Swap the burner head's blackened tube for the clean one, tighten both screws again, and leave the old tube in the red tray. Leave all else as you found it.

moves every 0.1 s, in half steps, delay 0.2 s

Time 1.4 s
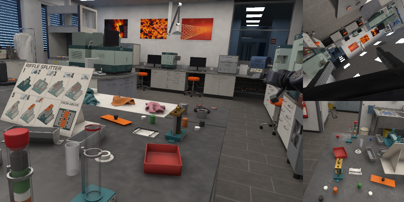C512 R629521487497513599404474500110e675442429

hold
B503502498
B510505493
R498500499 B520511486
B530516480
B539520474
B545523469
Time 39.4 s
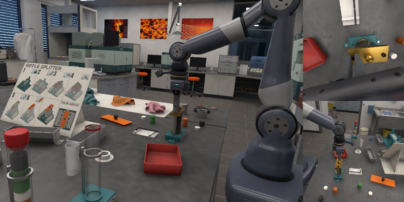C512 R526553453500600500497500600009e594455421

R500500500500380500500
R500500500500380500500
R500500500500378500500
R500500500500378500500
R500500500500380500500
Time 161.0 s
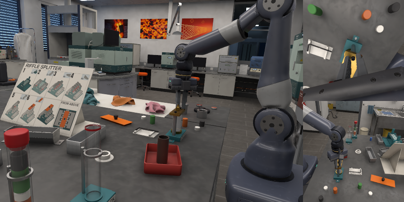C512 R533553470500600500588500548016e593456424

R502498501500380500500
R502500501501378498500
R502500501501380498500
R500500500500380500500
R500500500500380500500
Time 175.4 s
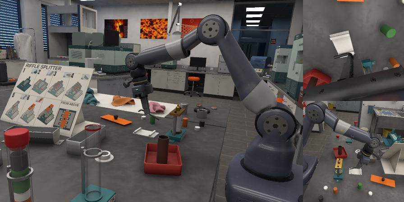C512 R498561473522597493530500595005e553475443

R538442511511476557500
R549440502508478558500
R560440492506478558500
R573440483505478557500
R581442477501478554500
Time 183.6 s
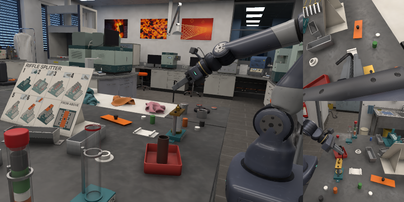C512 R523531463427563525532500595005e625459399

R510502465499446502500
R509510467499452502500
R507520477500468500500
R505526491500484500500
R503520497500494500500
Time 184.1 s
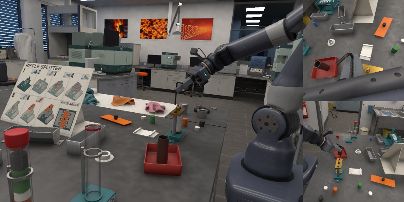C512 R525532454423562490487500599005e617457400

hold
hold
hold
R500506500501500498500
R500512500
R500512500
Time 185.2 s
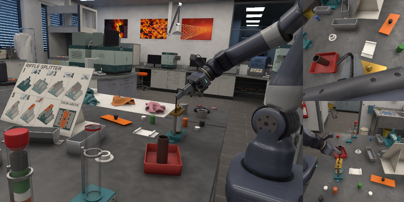C512 R525538453424563487483500599005e614456404

R500506500501536498500
R500506500501538498500
R502502501498538499500
R502502501498538499500
R502502501498532499500
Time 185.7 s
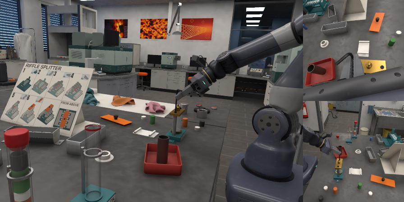C512 R525538453423563507509499600005e623458398

R500502500500526500500
R500502500500522500500
R500502500500518500500
R500502500498514499500
R500502500498514499500
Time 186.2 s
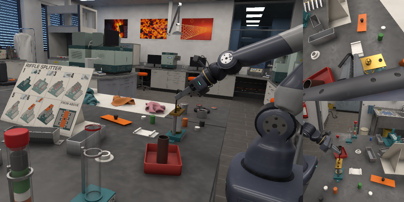C512 R525538453428563528536499593005e632461400

R501502498498514499500
R499502498498514499500
R501502498498518499500
R500502500500520500500
hold
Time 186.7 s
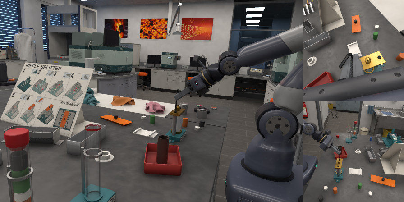C512 R525538453433563539549499587005e634460406

R498502499498506501500
hold
hold
R500502500498512499500
R500504500498524499500
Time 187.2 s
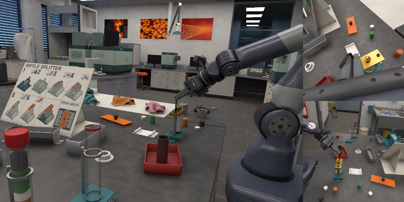C512 R525538453436563544556499583005e634460408

R500502500498530499500
R500502500498532499500
R500502500500534500500
R500502500500532500500
R498502499500520500500
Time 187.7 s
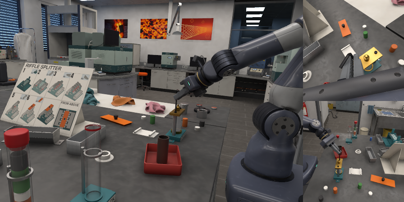C512 R525538453447563557573499568005e627458415

hold
hold
R500504500498484499500
R500506500496466499500
R501508498496458499500
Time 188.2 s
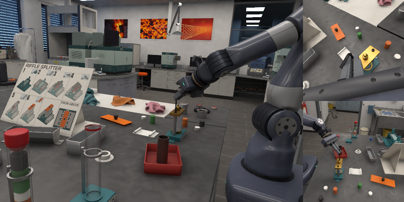C512 R525539453453562563580499560005e626457416

R501508498499458498500
R501506498499464498500
R500506500499474498500
R500506500499480498500
R500506500498484499500
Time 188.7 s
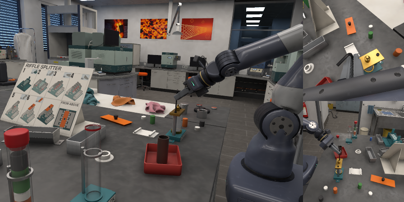C512 R526538453436563544556499583005e634460408

R500506500498486499500
R499502502501488498500
R498488501
R497472503499498498500
R490464506495500495500
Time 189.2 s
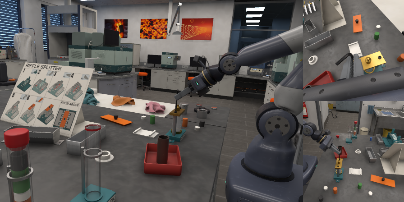C512 R526538453430563534543499590005e634461403

R480468511492500485500
R463488521487498473500
R450510530483498464500
R440534535480500455500
R438546536477500450500
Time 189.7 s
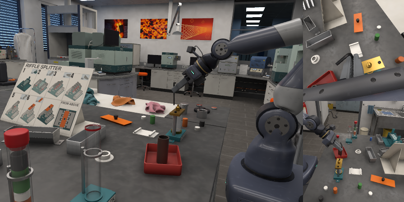C512 R521532455438573529542500591005e629459404

R441550533475498449500
R448550531475498447500
R455548527477500448500
R462546523477500448500
R472546519475498447500
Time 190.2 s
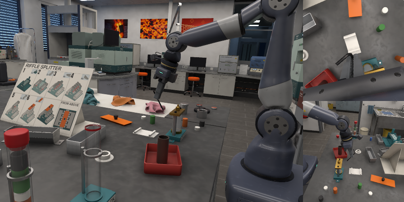C512 R504545465483598508541500591005e582458427

R477550516476498445500
R484556514478500446500
R489564509477500450500
R496564505480500459500
R501560502486500467500
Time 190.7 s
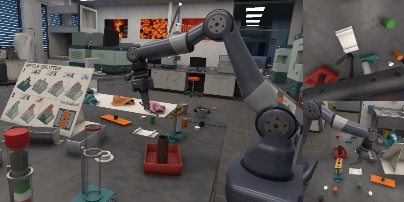C512 R497557469528595489540499592005e553474441

R504546499492500477500
R504532499494500486500
R504514499
hold
R502498499500500500500
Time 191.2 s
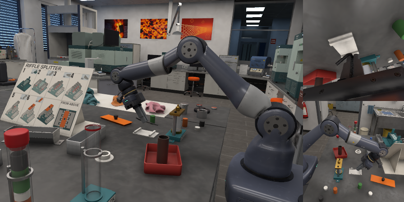C512 R497572469554581478539499592005e537494449

hold
R502502501
R502510499499500498500
R505522497497500495500
R505526497495500495500
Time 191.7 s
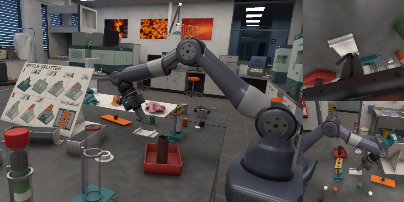C512 R497572469554581478539499592005e537494449

R504522499
R502518499499500498500
R502516499499500496516
hold
R502502501
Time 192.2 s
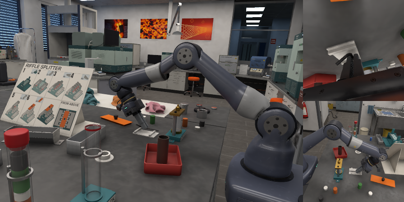C512 R497578469557578475539500592005e534498450

hold
hold
hold
R502486501502500507500
R499468502504500514500
R499444502509500521500
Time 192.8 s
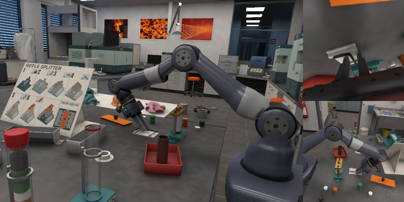C512 R497580469558578475539500592021e534498450

R497430503511500526500
R495416503514500531500
R493408504515500535500
R493402504516500538500
R495404505515500535500
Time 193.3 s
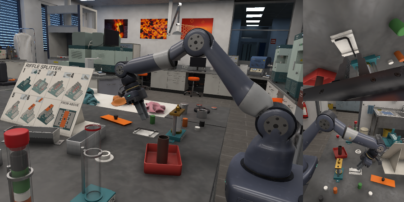C512 R496565470541589482539500592021e544484446

R495408503515500533500
R498418501514500531540
R500434500510500524540
R507456498504500514540
R514488494500500500540
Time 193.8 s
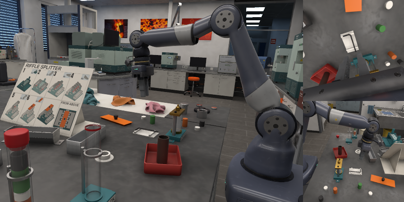C512 R494540470510599496539500592024e563467436

R522514490496500491540
R519526491496500486539
R516524494495500488500
R509516496496500493500
hold
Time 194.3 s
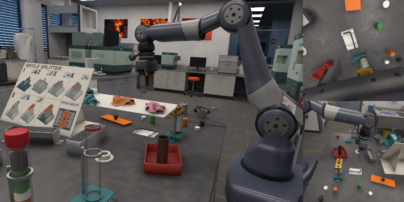C512 R497538469510599496539500592069e567465435

hold
hold
hold
hold
hold
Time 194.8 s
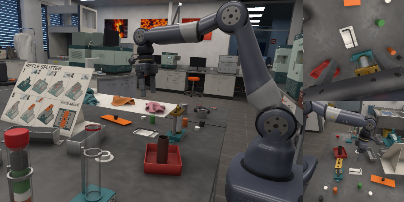C512 R498540468513599494539500592090e566465435

hold
hold
hold
hold
hold
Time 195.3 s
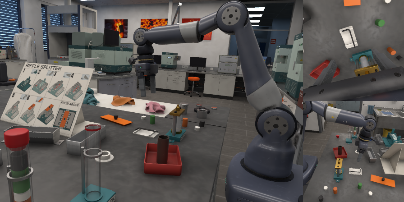C512 R498540468513599494539500592090e566465435

done
